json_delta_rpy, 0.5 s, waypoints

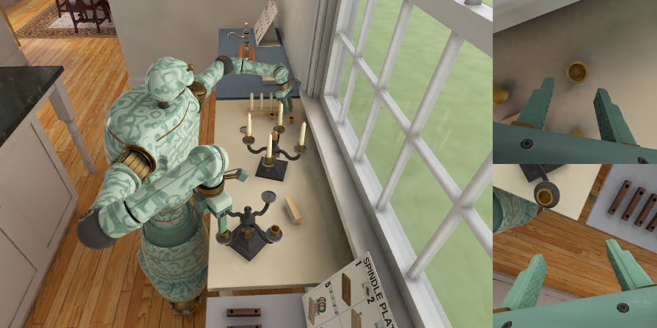R 414 -341 338, 0 0 -100, 83 -56 0, 69. L 433 650 86, 33 -8 -94, -24 -97 0, 47. Base. Camera 655 -817 1023, -22 70 -68, 95 30 0

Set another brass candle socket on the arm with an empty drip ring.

{"right": {"position": {"x": 0.1, "y": -0.1, "z": -0.1}}, "left": {"position": {"x": 13.6, "y": -7.9, "z": -32.6}, "rotation": {"roll": -0.1, "pitch": 0.1, "yaw": 13.9}}}
